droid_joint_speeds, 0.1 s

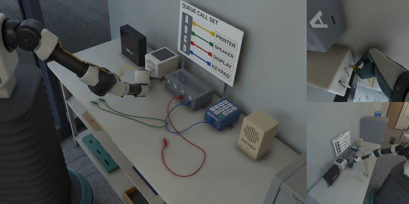R joints -9 48 47 -48 27 -88, 404 -634 41, 99 -11 -5, -5 4 -100, 0, tips 16 38 124, 16 56 126, 7 45 63, -11 43 56, -22 42 51. Torso joints 407. Base. Camera -1094 -587 1119, 76 -4 -65, -5 -100 0

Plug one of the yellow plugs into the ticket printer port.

[-0.22, 0.03, 0.27, 0.10, -0.16, 0.04, 1.00, 0.000, 0.000, 0.000, 0.000, 0.000, 0.000, 0.000, 0.000, 0.000, 0.000, 0.000, 0.000, 0.000, 0.000, 0.000, 0.000, 0.000, 0.000, 0.00]
